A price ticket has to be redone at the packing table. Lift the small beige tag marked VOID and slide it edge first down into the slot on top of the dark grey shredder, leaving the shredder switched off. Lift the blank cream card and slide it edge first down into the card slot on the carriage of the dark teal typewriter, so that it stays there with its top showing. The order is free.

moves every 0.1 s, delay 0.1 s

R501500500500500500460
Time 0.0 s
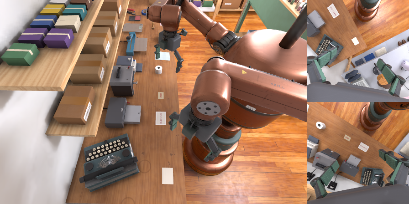C554 R516653420500600500569500427138e530606504 L527636302500600500569500427138e616584296

R500503502500502499460
R500509504499506497460
R500517508498512495460 L501500500
R500524511497517493460
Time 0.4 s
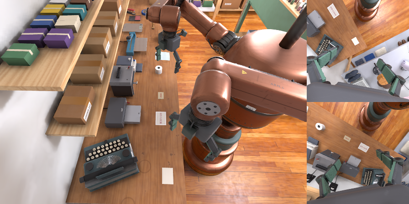C554 R516655421502600499566498425121e530607505 L527636302500600500569500427138e615584296

R500529513496520492460
R499531514496522491460
R499532514496522491460
R499532514496522491500
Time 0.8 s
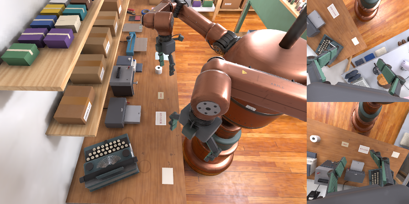C554 R515665425510599494546489412085e531618510 L527636302500600500569500427138e616584296

R500531513496522492500e515534520
R500532514496522492500e517535519
R499531514496522492500e519533518
R499531514496522491500
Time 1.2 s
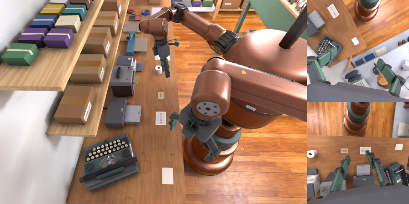C554 R515675430518597485521482404059e535630517 L527636302500600500569500427138e616584296

R499531514496522491500
R499531514496522491500
R499531514496521491500
R499532514496521491500
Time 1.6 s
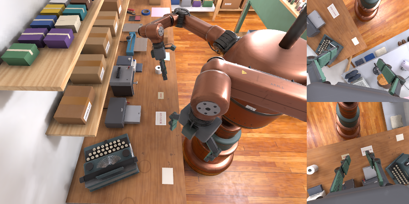C554 R514686435523594475493476403059e543642523 L527636302500600500569500427138e616584296

R499532514497521491500
R499532514497522492500e529523513
R499531514497522492500e530523512
R499531514496522492500e531522511
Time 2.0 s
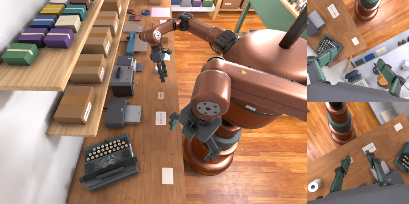C554 R514697440525590465467474409059e551651527 L527636302500600500569500427138e616584296

R499532514496522491500
R499532515496522491500
R499532515496522491500
R499531515496522491500
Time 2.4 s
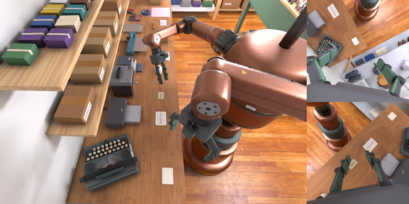C554 R513708445524586454442475422059e562659531 L527636302500600500569500427138e616584296

R499532514496522491500
R499532514496522492500
R499532514497522492500
R499532514497522492500
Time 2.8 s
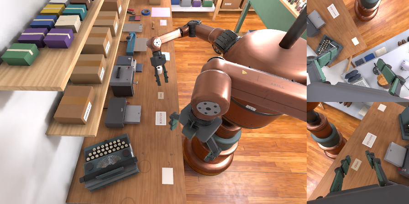C554 R513719449520581444422479441059e572666532 L527636302500600500569500427138e616584296

R499532515496522491500
R499532514496522491500
R498532514496522491500
R499532514496522492500
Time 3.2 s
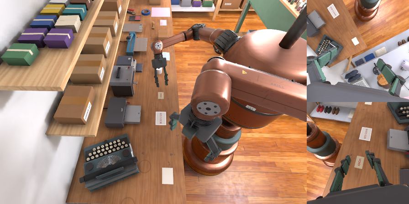C554 R512730454513576436408486464059e582673532 L527636302500600500569500427138e616584296

R499532514496522492500
R499532514497522492500
R499530513497520492500
R499525511498517493500
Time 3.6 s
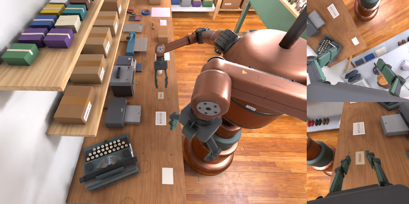C554 R512741459503572431401495489059e591679530 L527636302500600500569500427138e616584296

R499517508498512495500
hold
hold
R501500500
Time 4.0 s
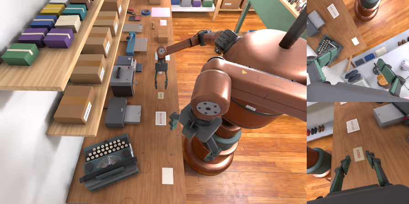C554 R512746462498570429400500503059e596683529 L527636302500600500569500427138e616584296

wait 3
R500504498
R500510495
R501517492
R501520491
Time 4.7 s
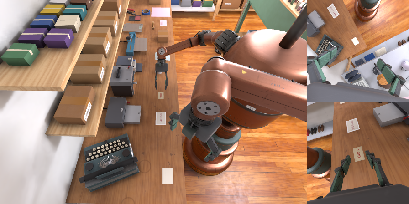C554 R512748461498571429400500503059e596684528 L527636302500600500569500427138e616584296

R501520493
R501518496
R500514499
R500510499
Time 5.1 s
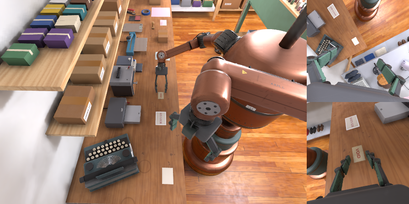C554 R512754459498571429400500503059e595687526 L527636302500600500569500427138e616584296

hold
R501505499501501500497
R501505499501501500509
hold
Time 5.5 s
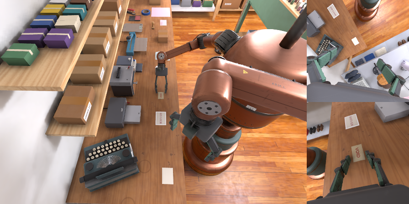C554 R512756459498570429400500503059e595688525 L528636302500600500569500427138e616584296

hold
hold
R500505499
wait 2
R500505499500500500490
R500505499500500500490
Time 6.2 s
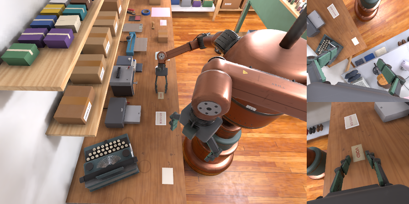C554 R512756459498570429400500503059e595688526 L528636302500600500569500427138e616584296

R500505499501500500490
R500505499501500500490
R501505499501500500490
R501506500
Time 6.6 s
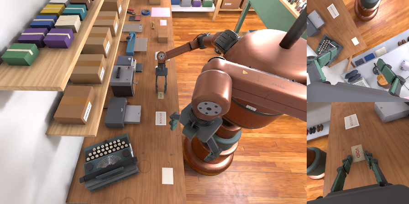C554 R512755459498570429400500503047e595688526 L528636302500600500569500427138e616584296

hold
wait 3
R501499500
R500491500
R498477500504498502500
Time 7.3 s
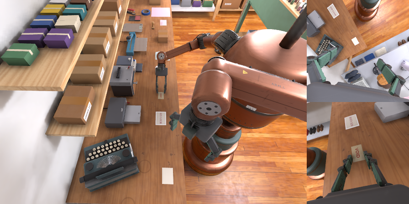C554 R512755459498570429400500503045e595688525 L528636302500600500569500427138e616584296

R495463500505495505500
R492456501509491509500
R489456501511488511500
R486457502513486513500
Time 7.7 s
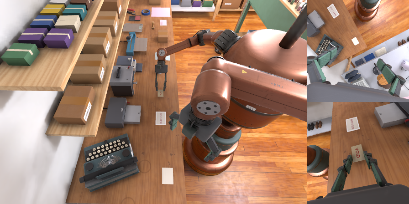C554 R511746459497574433400495499044e594681529 L527636302500600500569500427138e615584296

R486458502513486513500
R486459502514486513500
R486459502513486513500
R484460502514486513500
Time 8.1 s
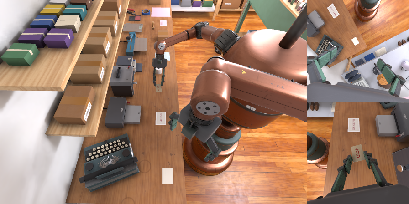C554 R506732460495583445404482481044e587669534 L527636302500600500569500427138e615584296

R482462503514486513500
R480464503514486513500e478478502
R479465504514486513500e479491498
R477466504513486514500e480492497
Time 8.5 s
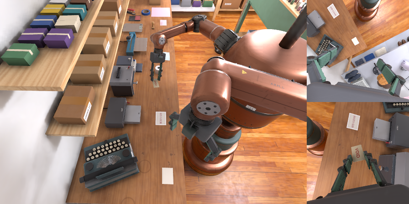C554 R500719461490590458412472462044e579658536 L527636302500600500569500427138e616584296

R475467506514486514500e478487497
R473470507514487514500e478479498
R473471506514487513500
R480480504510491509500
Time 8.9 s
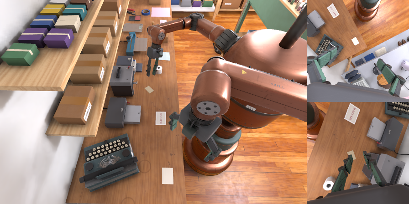C554 R492708463481593470425466443041e572655535 L527636302500600500569500427138e616584296

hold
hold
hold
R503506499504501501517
